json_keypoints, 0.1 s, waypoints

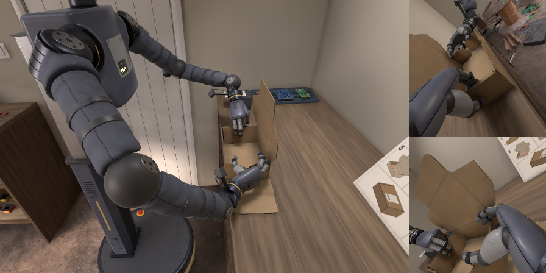R 515 -127 941, 2 100 -7, 99 -1 14, 69, tips 18 7 125, 24 88 126, 2 93 125, -10 41 66, -21 39 59. L 512 101 903, 14 -14 -98, -1 99 -14, 14, tips 15 -43 123, 24 -72 124, 6 -72 124, -10 -43 57, -22 -41 51. Base. Camera 398 -736 1439, -3 83 -55, 100 0 -5
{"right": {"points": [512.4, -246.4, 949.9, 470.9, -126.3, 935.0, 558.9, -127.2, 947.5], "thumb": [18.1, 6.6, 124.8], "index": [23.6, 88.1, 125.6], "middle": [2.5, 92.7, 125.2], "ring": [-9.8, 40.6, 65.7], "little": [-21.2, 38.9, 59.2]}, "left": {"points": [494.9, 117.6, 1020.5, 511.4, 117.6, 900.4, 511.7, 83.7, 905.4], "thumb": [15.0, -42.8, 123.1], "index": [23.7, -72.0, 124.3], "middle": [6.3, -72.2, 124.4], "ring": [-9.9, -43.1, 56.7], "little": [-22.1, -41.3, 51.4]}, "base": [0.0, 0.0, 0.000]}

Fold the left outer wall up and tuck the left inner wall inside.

{"right": {"points": [512.9, -246.8, 946.3, 470.8, -126.6, 931.4, 560.2, -127.7, 944.1], "thumb": [13.2, 6.4, 124.2], "index": [23.6, 88.3, 125.6], "middle": [3.2, 92.7, 125.3], "ring": [-9.8, 40.6, 65.9], "little": [-20.9, 38.9, 59.2]}, "left": {"points": [496.9, 117.1, 1018.4, 512.9, 110.6, 899.2, 513.1, 90.8, 902.0], "thumb": [16.3, -66.1, 111.8], "index": [23.4, -64.8, 123.0], "middle": [5.9, -64.7, 122.0], "ring": [-9.9, -42.9, 56.0], "little": [-21.8, -41.3, 51.4]}, "base": [-0.1, 0.0, 0.000]}
